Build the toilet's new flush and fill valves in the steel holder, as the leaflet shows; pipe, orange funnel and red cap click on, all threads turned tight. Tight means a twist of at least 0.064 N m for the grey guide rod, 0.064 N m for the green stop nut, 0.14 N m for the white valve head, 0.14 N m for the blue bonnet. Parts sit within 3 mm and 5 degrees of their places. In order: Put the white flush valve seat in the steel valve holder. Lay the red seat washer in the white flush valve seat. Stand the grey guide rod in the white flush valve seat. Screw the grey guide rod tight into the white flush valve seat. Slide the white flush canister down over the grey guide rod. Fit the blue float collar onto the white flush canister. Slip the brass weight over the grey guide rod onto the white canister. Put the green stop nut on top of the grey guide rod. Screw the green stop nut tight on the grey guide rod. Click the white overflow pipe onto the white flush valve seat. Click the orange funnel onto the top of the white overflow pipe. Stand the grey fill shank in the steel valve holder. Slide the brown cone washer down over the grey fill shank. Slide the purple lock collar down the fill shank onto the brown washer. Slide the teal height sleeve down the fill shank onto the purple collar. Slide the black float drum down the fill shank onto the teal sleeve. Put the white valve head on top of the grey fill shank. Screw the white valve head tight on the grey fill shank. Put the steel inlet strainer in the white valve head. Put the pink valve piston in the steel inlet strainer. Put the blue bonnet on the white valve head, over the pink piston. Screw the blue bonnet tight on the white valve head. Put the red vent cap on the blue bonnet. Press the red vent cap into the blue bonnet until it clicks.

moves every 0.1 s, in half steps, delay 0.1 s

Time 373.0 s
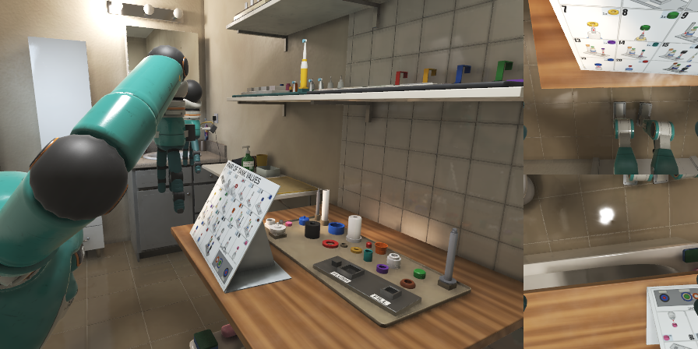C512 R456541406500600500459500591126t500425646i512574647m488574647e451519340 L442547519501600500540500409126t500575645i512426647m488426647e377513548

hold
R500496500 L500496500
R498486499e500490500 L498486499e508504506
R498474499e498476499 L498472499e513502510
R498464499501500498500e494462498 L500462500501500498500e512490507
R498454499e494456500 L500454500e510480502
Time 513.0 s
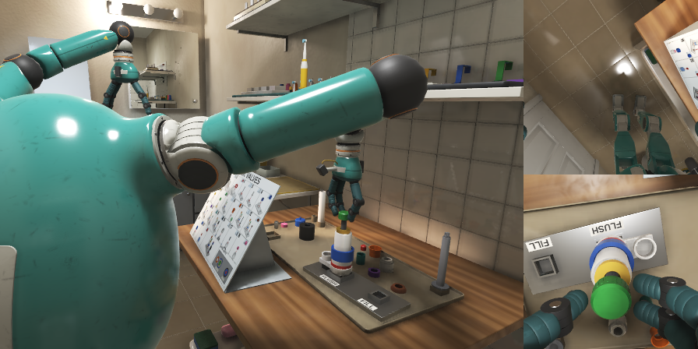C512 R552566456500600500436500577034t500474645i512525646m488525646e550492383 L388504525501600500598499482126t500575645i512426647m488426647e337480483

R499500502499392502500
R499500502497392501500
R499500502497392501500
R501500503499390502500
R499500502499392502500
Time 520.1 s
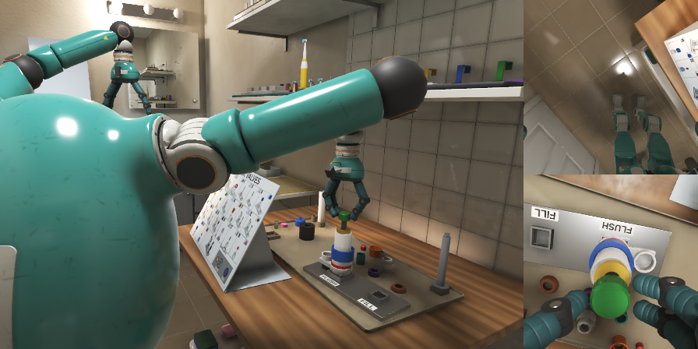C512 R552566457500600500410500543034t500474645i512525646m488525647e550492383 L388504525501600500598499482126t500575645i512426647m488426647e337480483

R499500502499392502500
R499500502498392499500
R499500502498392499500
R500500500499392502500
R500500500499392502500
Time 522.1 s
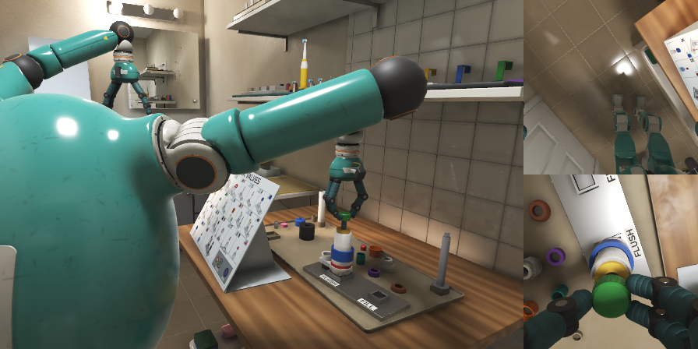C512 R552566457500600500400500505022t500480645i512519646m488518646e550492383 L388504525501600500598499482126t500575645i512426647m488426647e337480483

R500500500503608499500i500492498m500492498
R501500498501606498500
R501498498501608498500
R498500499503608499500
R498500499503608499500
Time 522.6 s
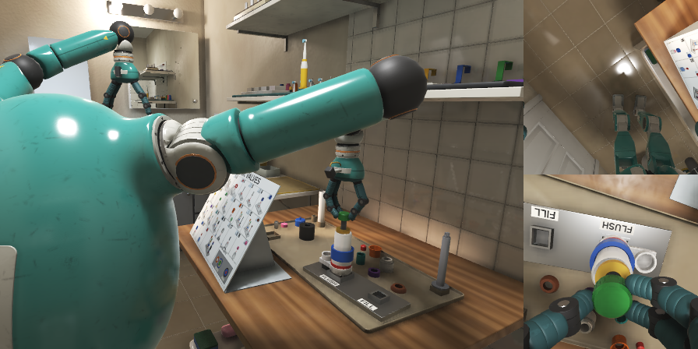C512 R552566456500600500444500583021t500480645i512519646m488518647e550491383 L388504525501600500598499482126t500575645i512426647m488426647e337480483

R498500499500608500500
R498500499500608500500
R500500500503608499500
R498500499503608499500
R497500501501608498500
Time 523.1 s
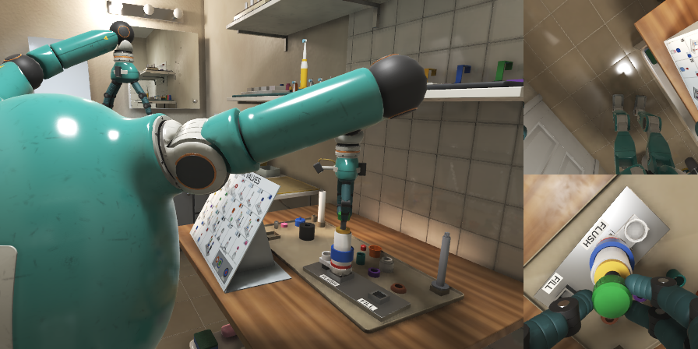C512 R552567456500600500541500591021t500480645i512519646m488518647e550491383 L388504525501600500598499482126t500575645i512426647m488426647e337480483

R499500502501608498500
R499500502501608498500
R499500502503608499500
R499500502503608499500
R499500502501608498500
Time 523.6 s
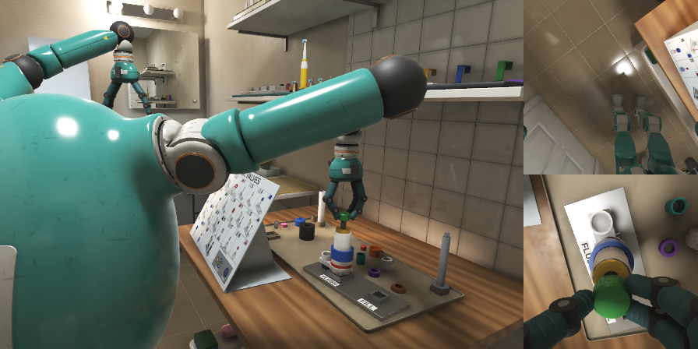C512 R552567456500600500600500502021t500480645i512519646m488518647e550491383 L388504525501600500598499482126t500575645i512426647m488426647e337480483

R499500502501606498500
R502500501503606499500
R502500501503608499500
R499500502501608498500
R499500502501600498500
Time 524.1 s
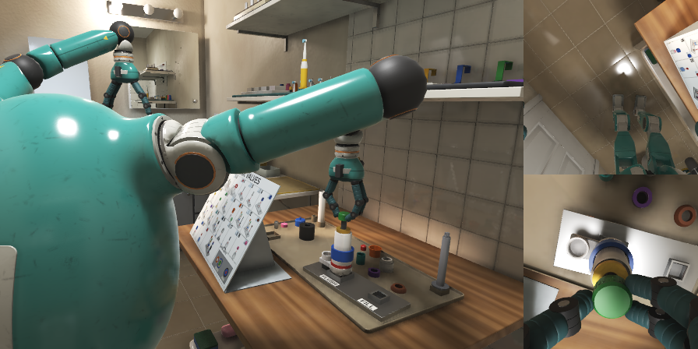C512 R552567457500600500563500422021t500480645i512519646m488518647e550492383 L388504525501600500598499482126t500575645i512426647m488426647e337480483

R502500501500564500500
hold
Rt500507498i500494498m500495498
hold
Rt500505499i500496499m500496499
R500500500500498500500t500502500i500499500m500499500
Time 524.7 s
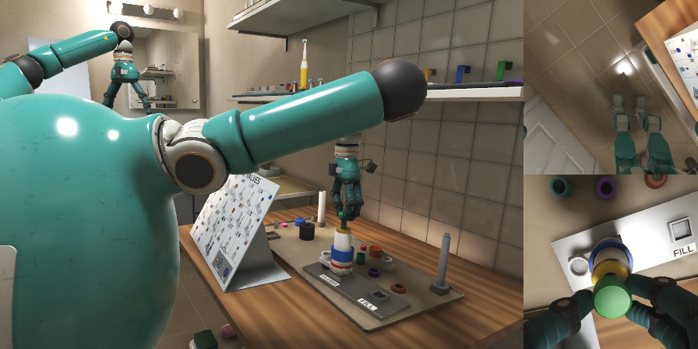C512 R552567457500600500529500404022t500480645i512519646m488518646e550493384 L388504525501600500598499482126t500575645i512426647m488426647e337480483

R500500500500494500500t500499500i500501500m500501500
R500500500500484500500t500498500i500502500m500502500
R498500499500468500500t500497500i500503500m500503500
R498500499500434500500t500496500i500504500m500504500
R499500497499404502500m500505500
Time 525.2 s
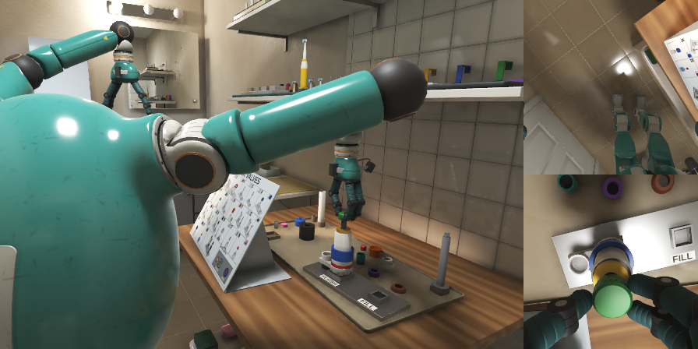C512 R552567457500600500548500412028t500477646i512522647m488521647e550492383 L388504525501600500598499482126t500575645i512426647m488426647e337480483

R501500498499390502500
R501500498499386502500t500499500
R500500500497386501500i500501500
R500500500497386501500
R501500498499386502500
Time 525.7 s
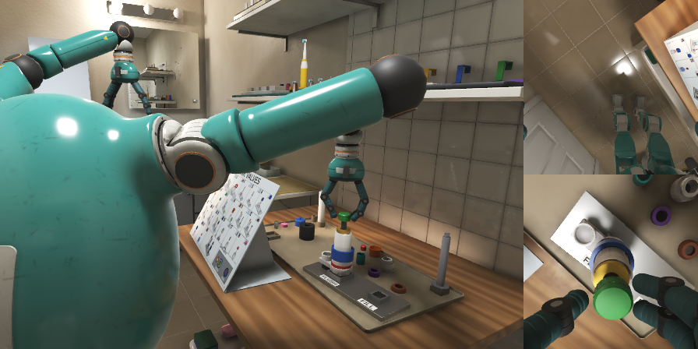C512 R552567456500600500600500498034t500474646i512525647m488525647e550492383 L388504525501600500598499482126t500575645i512426647m488426647e337480483

R501500498499386502500
R500500500499386502500
R500500500499386502500
R503500499499388502500
R503500499497388501500
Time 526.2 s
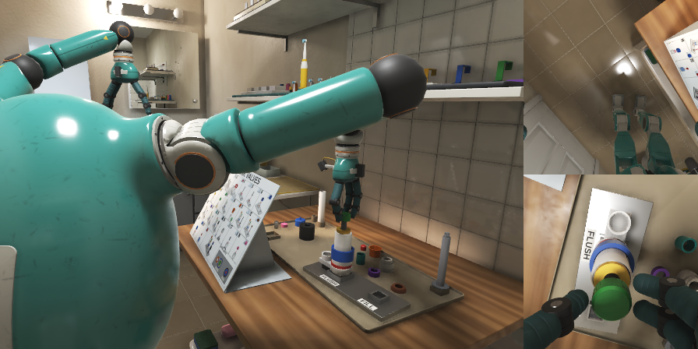C512 R552567456500600500540500592034t500474646i512525647m488525647e550491383 L388504525501600500598499482126t500575645i512426647m488426647e337480483

R502500501498386499500
R502500501499386502500
R500498500499386502500
R500500500499386502500
R501500503497386501500
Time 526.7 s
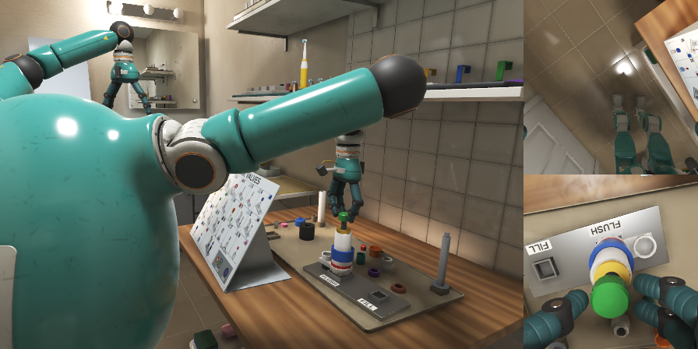C512 R552567456500600500447500585034t500474646i512525647m488525647e550491383 L388504525501600500598499482126t500575645i512426647m488426647e337480483

R501500503497386501500
R499500502499386502500
R500500500499386502500
R500500500497386501500
R499500502498386499500
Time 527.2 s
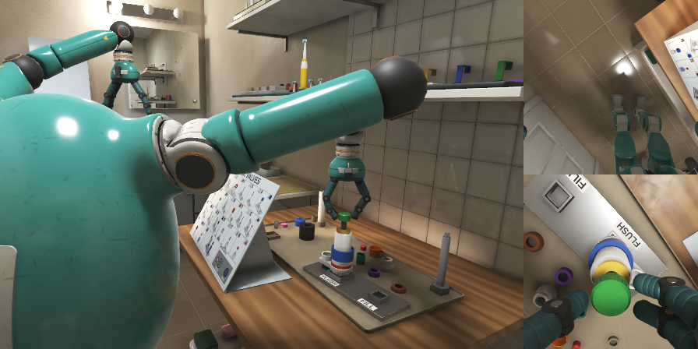C512 R552567457500600500402500482034t500474646i512525647m488525647e550493383 L388504525501600500598499482126t500575645i512426647m488426647e337480483

R499500502499386502500
R500500500499396502500
R500500500500434500500
R498500499500476500500
hold
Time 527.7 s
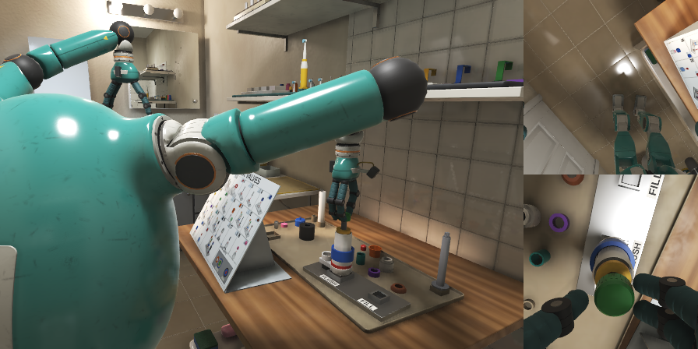C512 R552566457500600500438500421034t500474646i512525647m488525647e550492383 L388504525501600500598499482126t500575645i512426647m488426647e337480483

hold
R500500500500504500500t500505500i500495500m500495500
R500500500500510500500i500494500m500494500
R500500500500520500500t500505500
R502500501500536500500t500505500i500494500m500494500
